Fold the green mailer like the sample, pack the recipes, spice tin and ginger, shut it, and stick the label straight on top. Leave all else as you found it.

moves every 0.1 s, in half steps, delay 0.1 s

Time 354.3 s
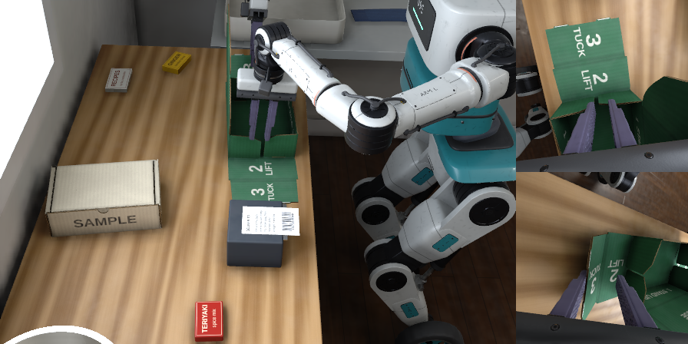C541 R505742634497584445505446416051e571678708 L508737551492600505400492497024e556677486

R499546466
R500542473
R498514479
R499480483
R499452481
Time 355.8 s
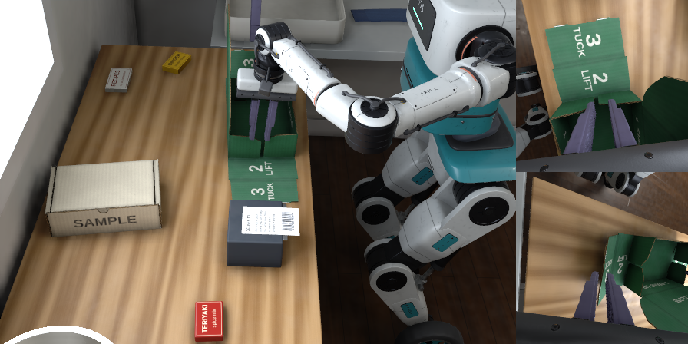C541 R504730650497587451505451413013e575673712 L508737551492600505400492497024e556677486

hold
hold
hold
hold
R475546493508500500486
R459582482512500501500
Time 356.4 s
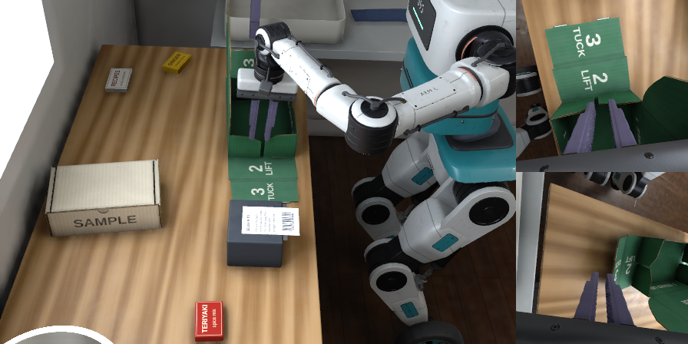C541 R504730653497588453505453412013e575672712 L508737551492600505400492497024e556677486

R471562456502500499500
R493516440490500499510
R499478446479500500506
R501458461473500499540
R499458460471502498540
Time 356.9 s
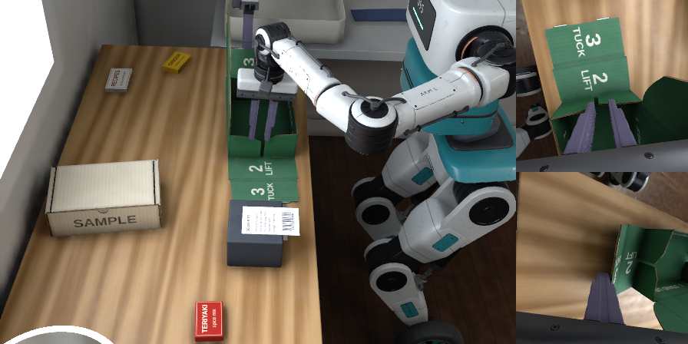C541 R499739642498587450505450413000e569677707 L508737551492600505400492497024e556677486

R501468448471500498540
R501480432473500499536e492508493
R501490417478500498519
R502498407485500500500
R503506405492500500490
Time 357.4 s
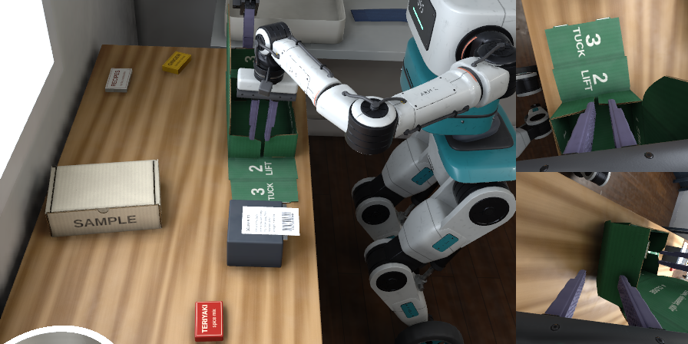C541 R500731626499572431504431428058e568679706 L508737551492600505400492497024e556677486

R502512421498500499500
R502514444502500499500
R500510471
hold
R499506498502498501500
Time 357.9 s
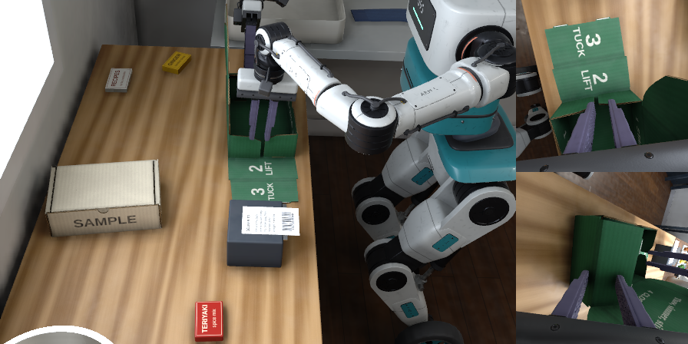C541 R501732608498570429504429430048e563681700 L508737551492600505400492497024e556677486

R499506498
hold
hold
R501514490535500500504
R501522484570500502503e437422432 Le499514504
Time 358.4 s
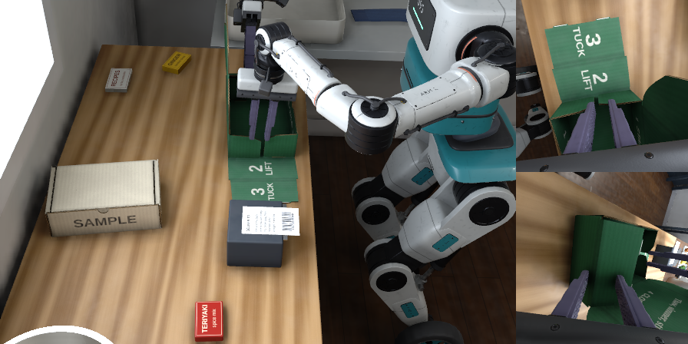C541 R501732608498572431504431428049e562681700 L508737551492600505400492497024e556677486

R500530485586498504500e422412394
R498540493586500504495e430430376
R495548503565502504500e450458392
R495556503541500503491e471492427
R496562507520500502500
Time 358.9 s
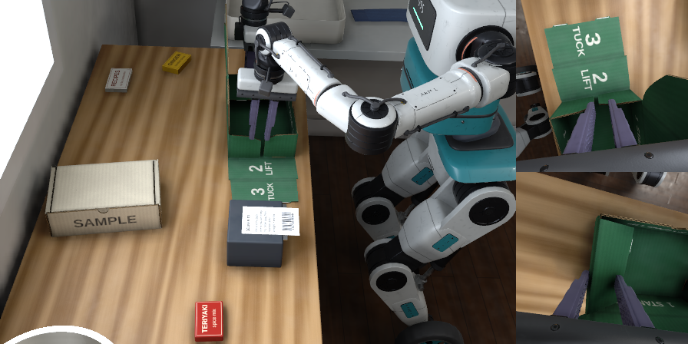C541 R501740607495600493506494400041e546663675 L508736551492599506400492497024e556677486

R498562506508500500490
R498544514502500499479
R499528516499500498490
R499520512499500498490
R500516508501500498490
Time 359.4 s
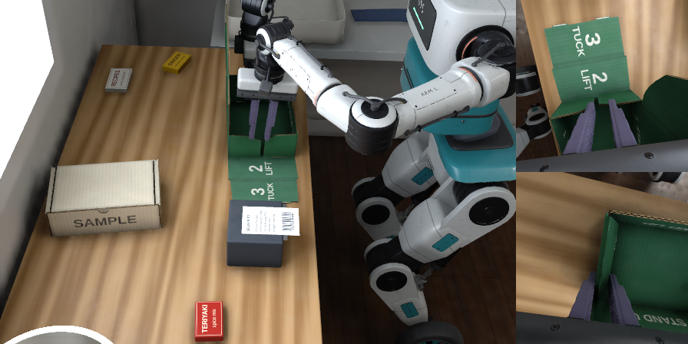C541 R501748609494600499506500400021e544665671 L508736551492599506400492497024e556677486

R498514508502500499478
hold
hold
R497508503500500500500 L506524500500500494500
L515492506504496493500
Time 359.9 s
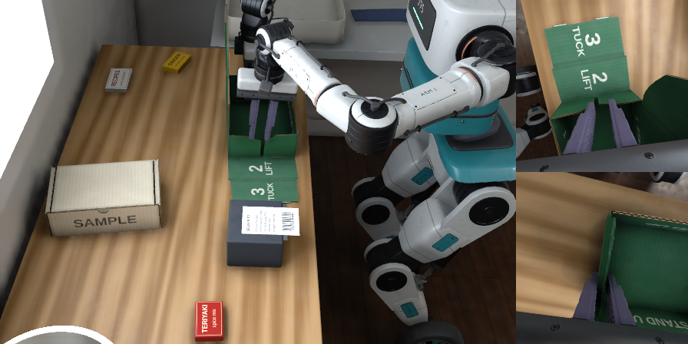C541 R501749610494600500506500400015e544666671 L508736551492599506400492497024e556677486

L524460524509494498491
R499506502 L521456579517490528500e501484496
L520472631524486559483e495504511
L524482655527486570500e479522536
L524480655532486570488e465520571
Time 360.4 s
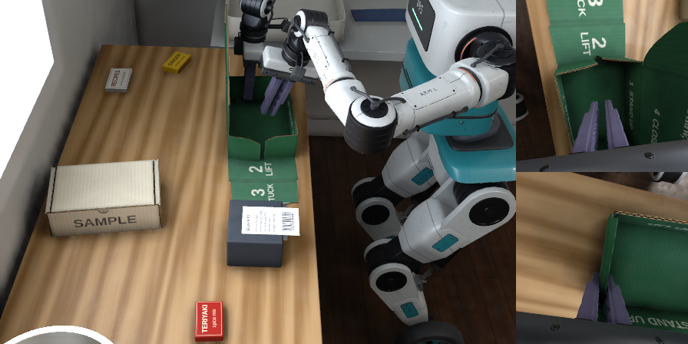C541 R501749610494600500506500400009e545666672 L513729571463591517407466486006e556677486

L523482650530486567500e456530608
L521484642528488562500e462546639
L514502608519494541500e480546613
L504526566510498515500e495534567
R499506502 L495536530
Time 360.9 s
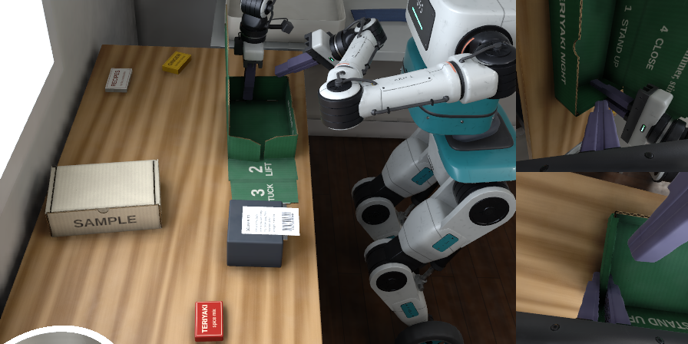C541 R501749610494600500506500400008e544666671 L519727606423557529436430467000e547686514

R499508504500500500507 L496538513
R499510504 L498536506
R499514504 L499540502
L500552500
R499514502501500498500 L500560500
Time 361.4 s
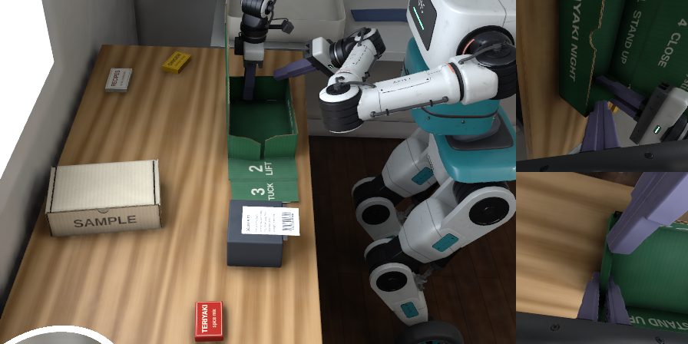C541 R501750610494600499506500400009e545666672 L518732609421553530439429464000e547691519

R499514504 L499562498
R499514504501500498490 L499560498
hold
hold
hold
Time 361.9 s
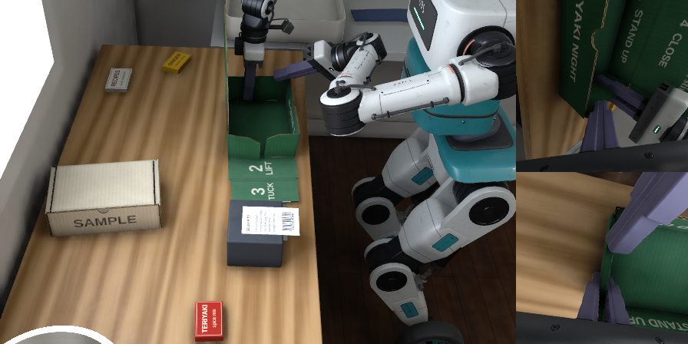C541 R501750610494600499506499400009e545667672 L518733610419550531441428463000e548693518

hold
hold
R498516501503500497507 L499560498
R496520499 L499562498
R496522499 L499564498
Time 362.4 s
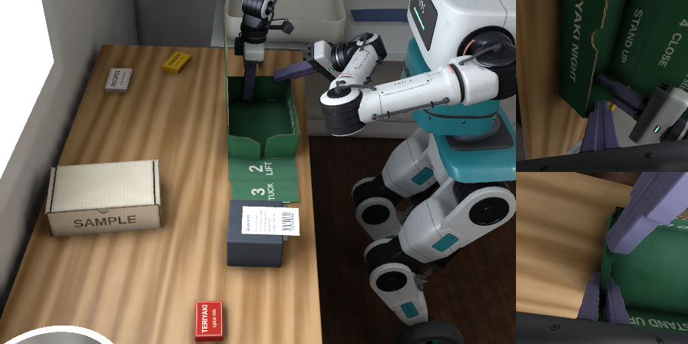C541 R501750610494600500506500400008e545667672 L518733610419550531441428463000e548693518

R496524499
hold
R496516499501500498510
R496508499501500498503 L499564498
R495498503
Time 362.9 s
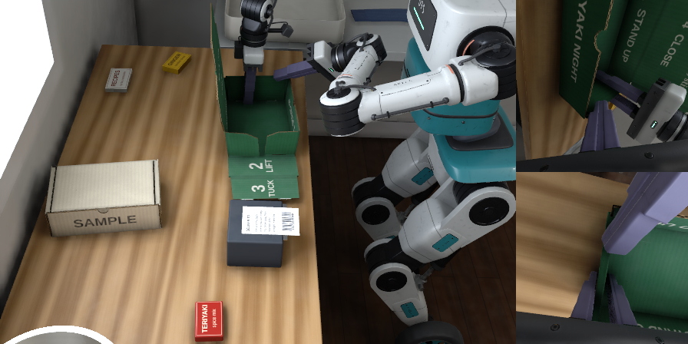C541 R501752609495600500506500400019e544668671 L518733610419550531441428462000e548693518

R495498503500500500500
hold
R494500498
R494500498500500500487
hold
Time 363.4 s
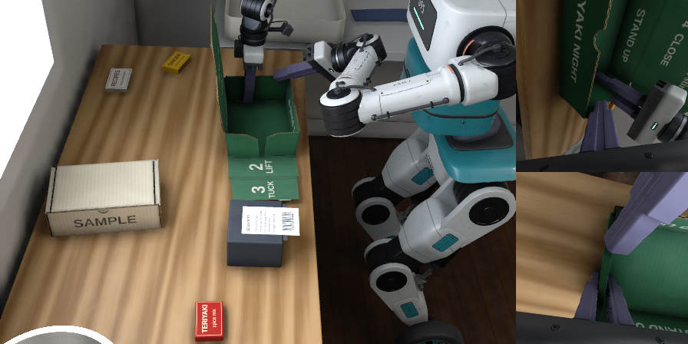C541 R501751610495600500506500400010e544667671 L518733610419550531442428462000e548693518

hold
L499564498
hold
hold
L497542495488500484500
L496518491488498484500e495484503
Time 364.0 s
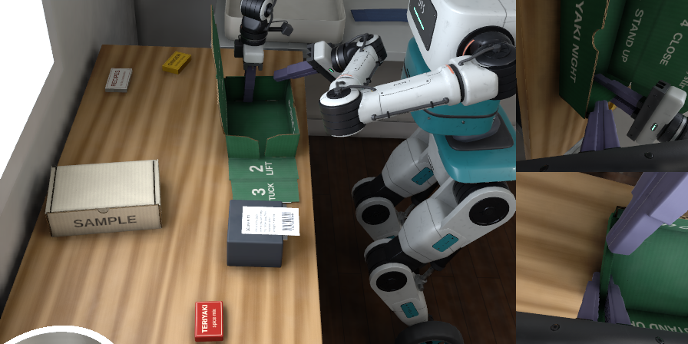C541 R501751610495600499506500400009e544668672 L518733610419550531441428463000e548693518

L495490482e494472492
L495466465493498488511e496466472
L493456429491502481500e503452426
L489470395486506469532e518444387
L481496372480508453500
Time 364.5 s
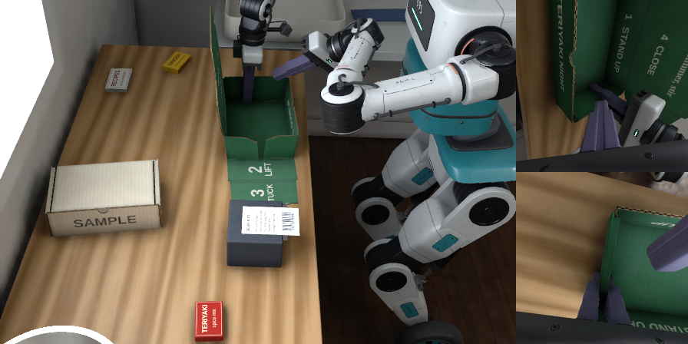C541 R500751610495600500506500400009e544667671 L517726598427563527431434469005e547685511

L478514362474510440537
L478518360473512434500
L479516363474512432520
L484516368475512436500
L488516384477512443500
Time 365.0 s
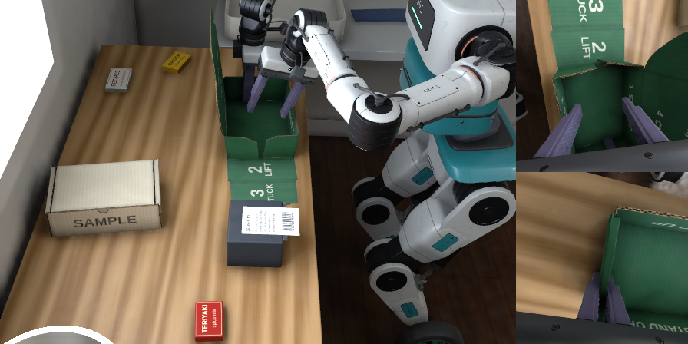C541 R500751610495600500506500400009e544667671 L511729561476596513403478487072e557673484

L494528427485508464500
R500502500500500500510 L499540475493502488490
R500500500500500500505 L503540497
R500500500500498500500 L501530502499500502480
R500494500502498501500 L502532501
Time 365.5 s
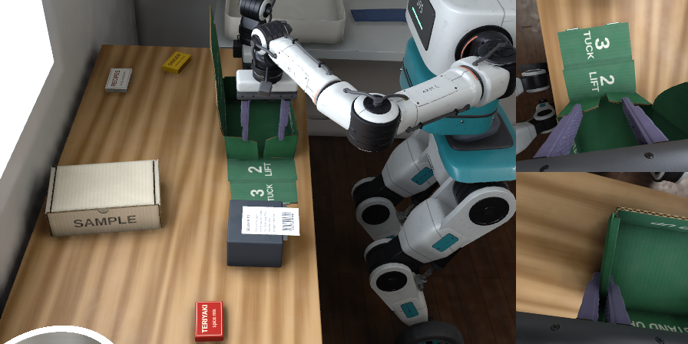C541 R500751610495600500506500400013e544667671 L510735548498600506400498493071e557674485

R499490502504500499500 L502538501498500499500
R498492501 L502532501
R498500499500500500486
L499530498
R498504499
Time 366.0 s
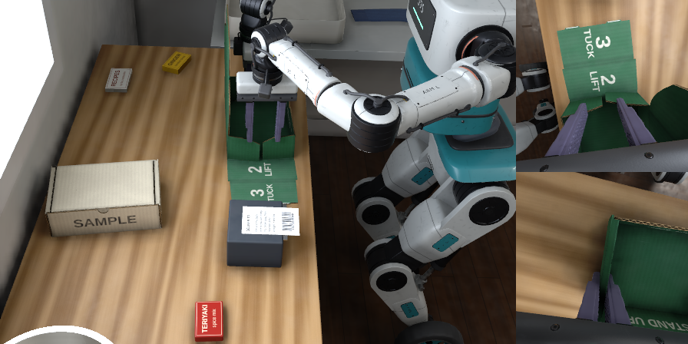C541 R500749610494600500507501400009e544666670 L510736548499600507400499493053e557675485

hold
hold
R498502501506500500500
R498502501510500501500
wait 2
R498514501 L499494504502500507500
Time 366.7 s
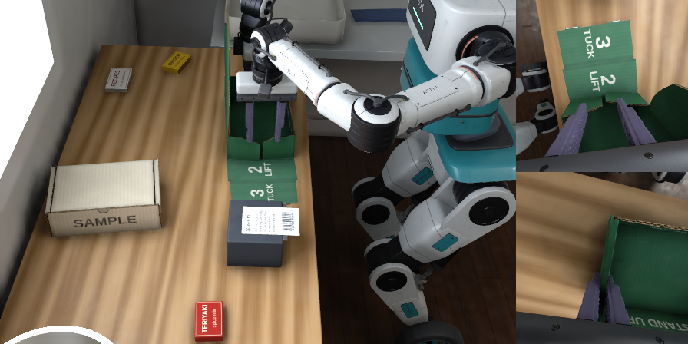C541 R500749610494600502506502400008e544666670 L510736548499600506400499493053e557675485

R498520501 L498462520506500516482e508480486
R499518502e496504486 L504456578515494542500e507482490
R501518502508500500500e494504484 L515474636523486563465
Re494502484 L522486661527486570500
L522484662529488571479
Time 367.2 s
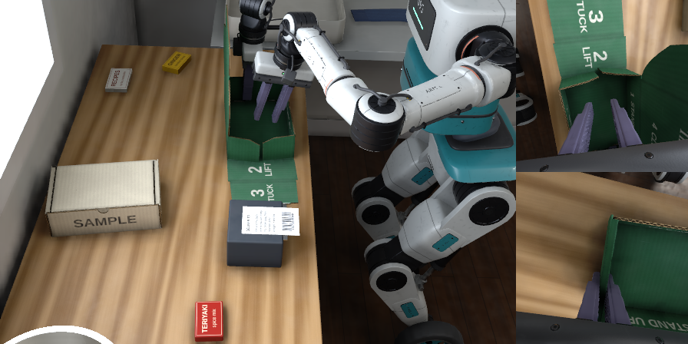C541 R500749610494600501507502400009e544666670 L512729564471594515405472487021e557673484

L523484659530488569500e449536618
L522484648530488563500e454546643
L513502614521492542500e473546621
L502526571
R501522502 L494538534
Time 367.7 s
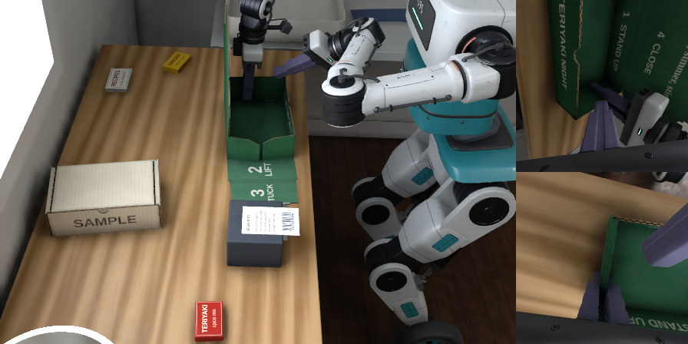C541 R500749610494600501507502400009e544666670 L518726604423558528436431467000e546683513

R501526502 L496538513
R501528502 L497536503
R501532502 L496540499
R501534502 L496552499
R501536502 L497560497
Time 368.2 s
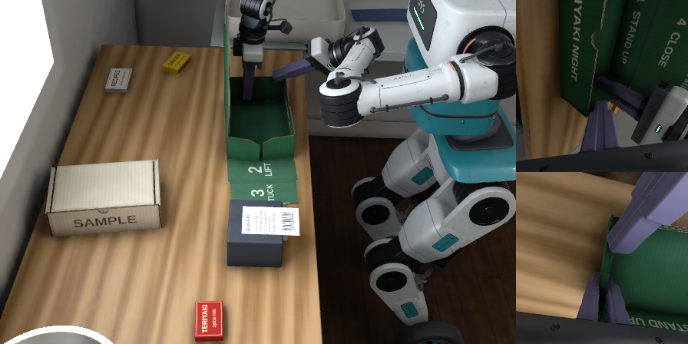C541 R500750610494600502507502400009e544667670 L518732609421554529439429464000e547688518

L496560499
hold
R501530502
hold
hold
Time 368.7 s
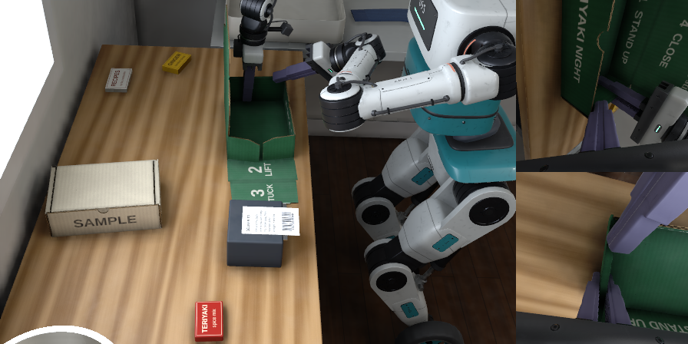C541 R500750610493600502507502400009e544667670 L518733609419551530441428463000e547690518

R501522502 L494534498491500487500
R501514502 L493512494e496480501
R501510502 L493484481
R501506502 L493458458498494487510
L490458412517466472500
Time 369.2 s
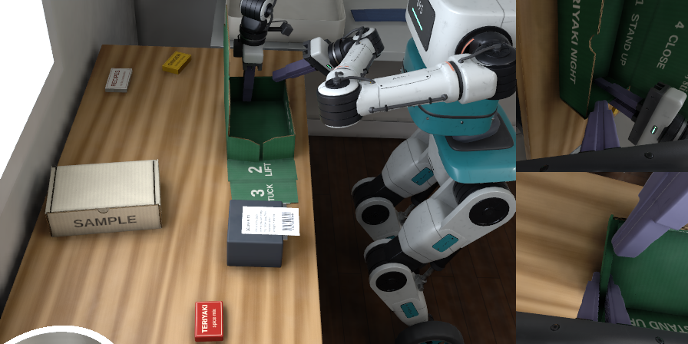C541 R500750610493600502507502400009e544667670 L517731606422556528437430465000e546687517

R501506504 L492478371532436453520e520508418
R499506518 L494496350539422445500e531518409
R499506533 L495498346541420443531e542516398
R498506543 L496498349542420441500e552510394
R498506541 L497498351540420441513
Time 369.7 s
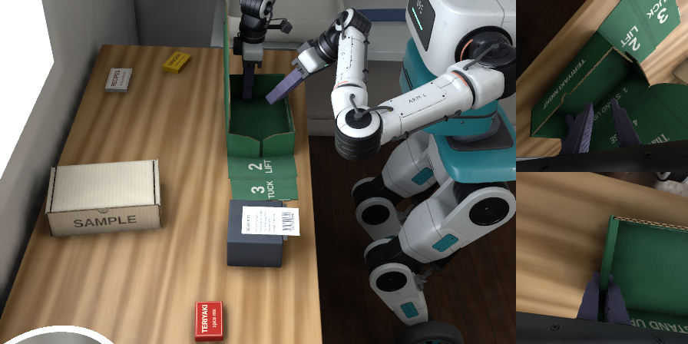C541 R500750613494600502507502400009e545667672 L516725570443582509455478414031e553688495

R499508527 L496500357538422442500
R500510513 L489506368533430445526
L477534387515460448500
L468564409498490456500
L478594427491500474500
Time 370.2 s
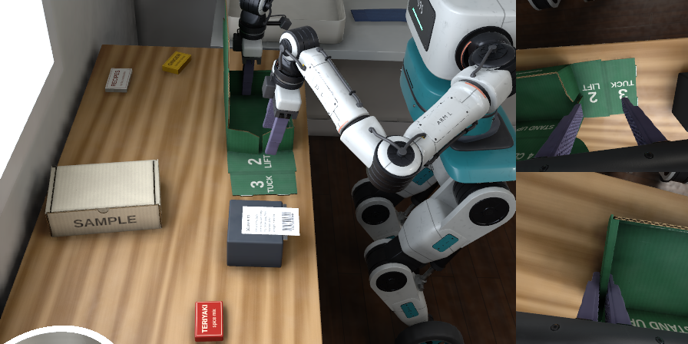C541 R500750617494600502507502400009e546667676 L512730535487598511507512401070e567689474

L494604440
L502570463494502500500
L501526490
L498504501
hold
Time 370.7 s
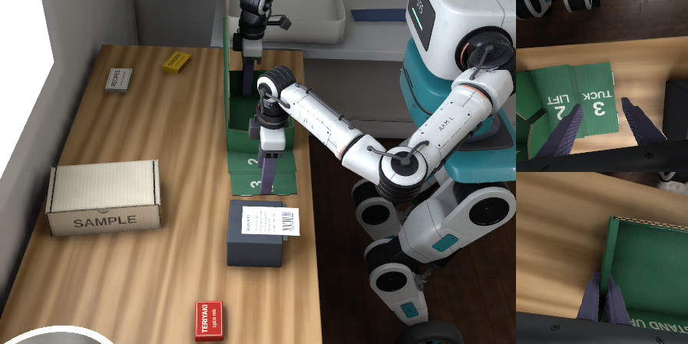C541 R500750617494600502507502400009e546667676 L511746525494600507507507400070e571694473

hold
hold
L499500502
hold
L499500502
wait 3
L502518501
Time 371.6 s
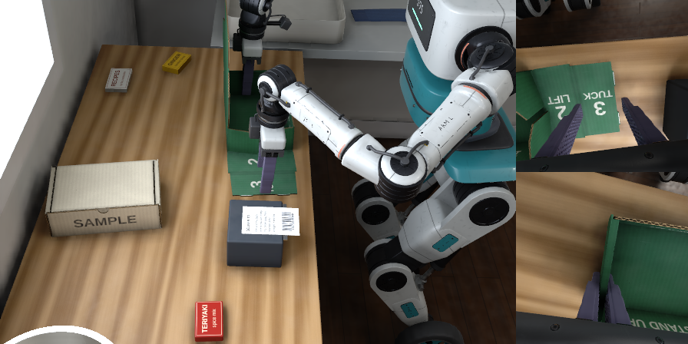C541 R500750617494600502507502400009e546667676 L511746525494600506507507400070e570694473

L504534499
L504532501500498500500
L501522504
L498512506
L498504508
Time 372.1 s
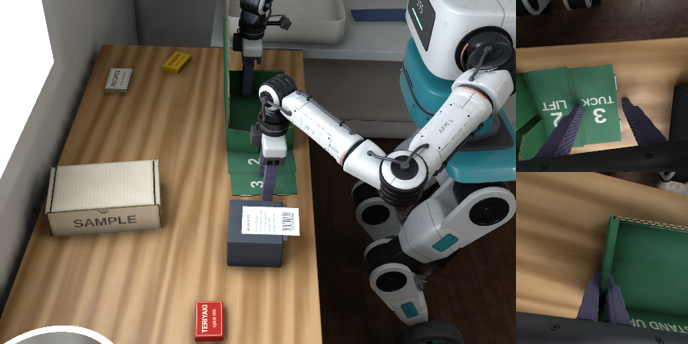C541 R500750617494600502507502400009e546667676 L512752526494600506508507401070e572697473

L498504514
L498504520
L498504522
L498502522
L499496518e495494503
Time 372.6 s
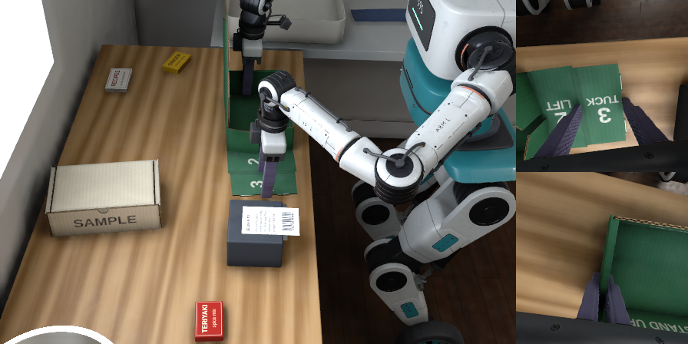C541 R500750617494600502507502400009e546667676 L512752528494600505508505400072e570697475

L497488516
L498476514502502501500
R502510499 L498468514500502500500
L498464520496500501500
L496464528492500500500
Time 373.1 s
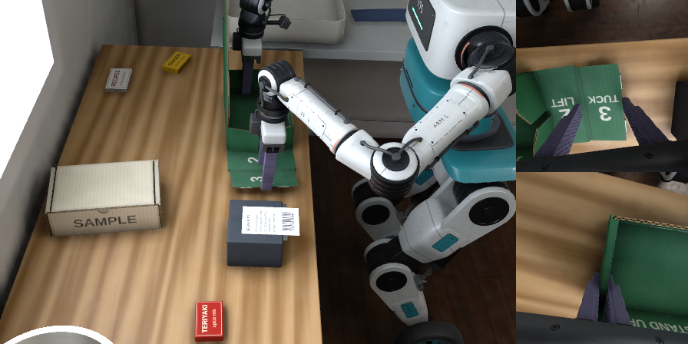C541 R499751618494600502507502400009e546667676 L511747530494600502508503400072e568695476

L496468534488502499500e463474535
L495474538484502499500e460462538
L497480541485500500500e461460541
L496486534494500500493e476466524
L500492492527502501500e530490453
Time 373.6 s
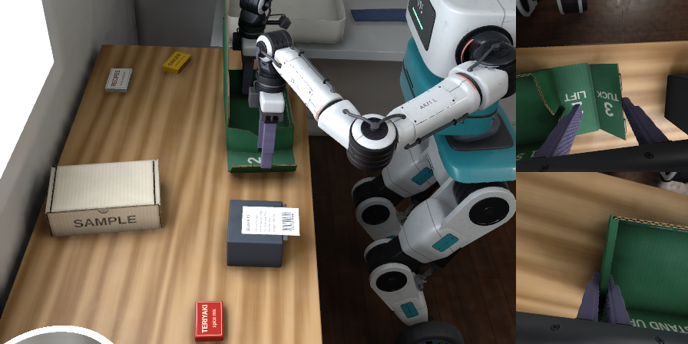C541 R499751618494600502507502400009e546667676 L511738537496599486508487401072e558686485

L504496445557500504486e594514384
L504518422567500505500e624528376
L502538434563500506492e617526407
L500548465555500504500e589530445
L499542496547500503500e560530472
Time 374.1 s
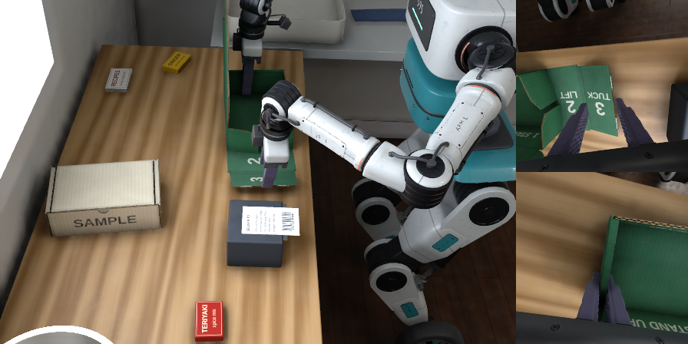C541 R500751617494600502507502400009e546667676 L512743523492594534507535406050e579689464

L497524524532498503500e526520491
L496504543518498501500
L495484544
L497470539502500501500
L497466541
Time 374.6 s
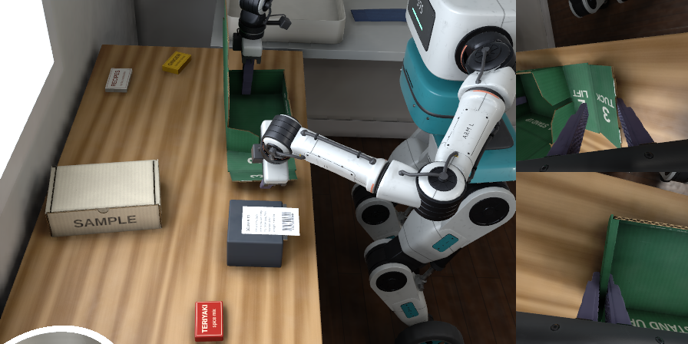C541 R499751618494600502507502400009e546667676 L511745531491584554507554416050e585694461

L497474541
L495510538
L496544534
L499540527
L498514520
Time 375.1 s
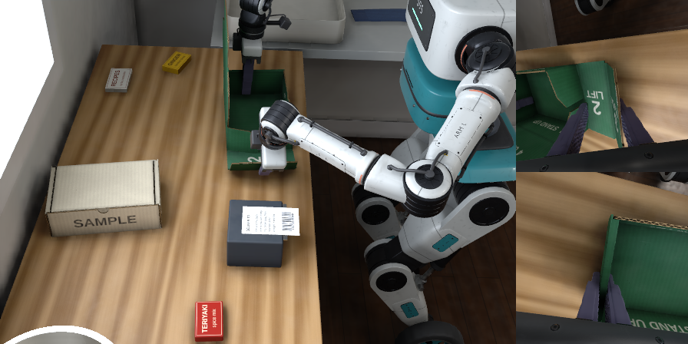C541 R499751618494600502507502400009e546667676 L511746541491584554506554416050e581695465

L499480518
L498452520
L496436534
L495438540
L500460494
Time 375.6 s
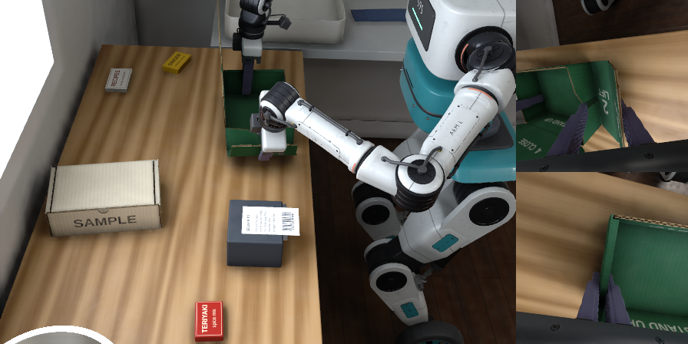C541 R499751618494600502507502400009e546667676 L510737547490584553506554416050e577694467

L504482430502500501490
L504484399e547476460
L507478398498500499464
R501510502 L508484394490500499500
L507498396484500497500
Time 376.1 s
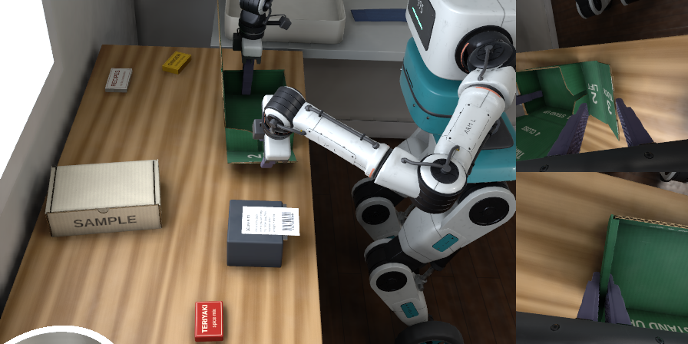C541 R499751618494600502507502400009e546667676 L512730527490585552506553416043e584689461

L502502434488500499500
L500502477
hold
L498502499
hold
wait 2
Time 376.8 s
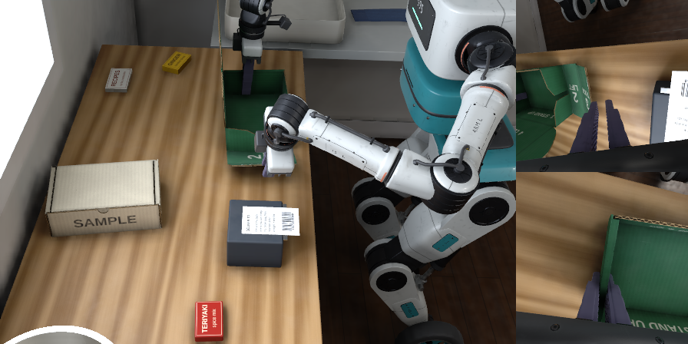C541 R499751617493600502507502400009e546667676 L512730516491588547507547412014e588686458

L478544504492500500486
L459580511486500498500
L466562538496502499500
L485516560512500501510
L495478555520498502520
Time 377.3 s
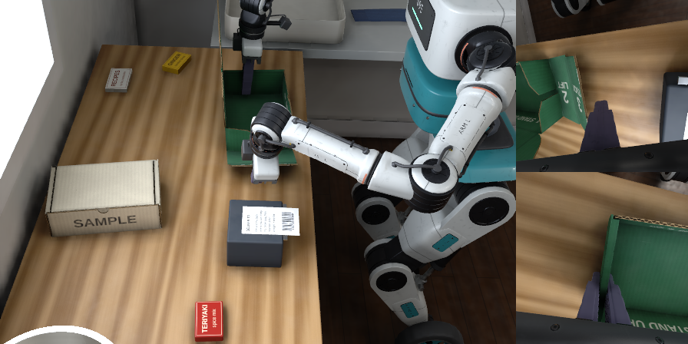C541 R499751617493600502507502400009e546666676 L506741521492590544506544411000e581691463

L497456541524500503540
L495456544529500502540e505500497
L496466555529500502540
L495476567527500501536
L493488581523500500524
